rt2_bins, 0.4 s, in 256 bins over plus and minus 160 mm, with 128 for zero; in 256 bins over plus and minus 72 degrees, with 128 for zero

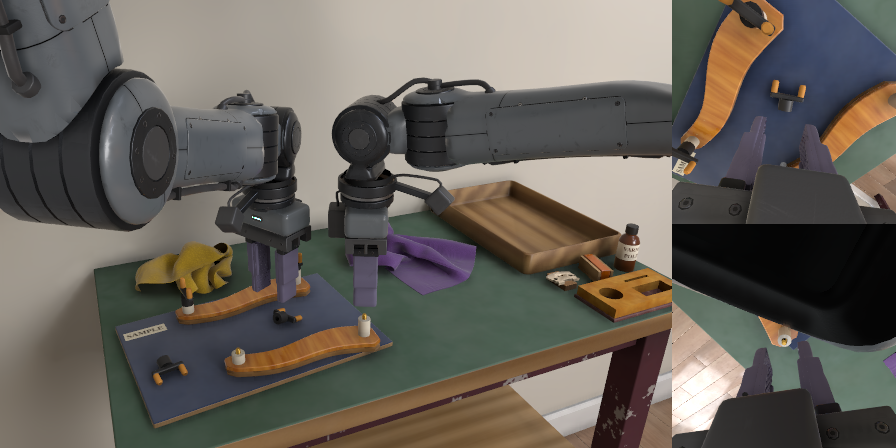R 286 -108 92, 0 0 -100, 87 -50 0, 28. L 374 -17 75, 0 0 -100, -89 -45 0, 36. Base. Camera -294 221 480, 82 -41 -41, -44 -90 0

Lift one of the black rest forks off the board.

0 128 128 128 128 128 128 180 128 129 95 128 128 127 159 128 128 128
